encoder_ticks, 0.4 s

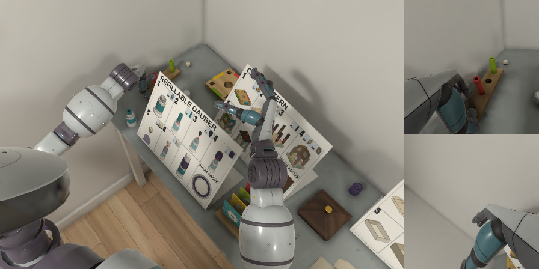R joints 26 30 -17 121 -125 22 -109, 662 -62 419, 24 97 7, 95 -25 17, 119, tips 21 -13 152, 30 130 154, 6 130 155. L joints 30 28 -10 92 6 -74 59, 746 403 27, 14 -15 -98, -71 -71 0, 15, tips 24 -33 133, 26 -82 135, 9 -54 93. Torso joints 547. Base. Camera 74 -327 1191, 44 29 -85, 55 -83 0
2345,2390,1859,3420,621,2301,805,119,21,-13,152,30,130,154,6,130,155,2384,2363,1930,3090,2115,1204,2725,15,24,-33,133,26,-82,135,9,-54,93,547,0,0,2048

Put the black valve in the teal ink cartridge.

2345,2391,1859,3420,622,2301,804,119,21,-13,152,30,130,154,6,130,155,2381,2360,1929,3081,2110,1216,2726,15,24,-34,133,26,-83,135,9,-54,93,547,0,0,2048
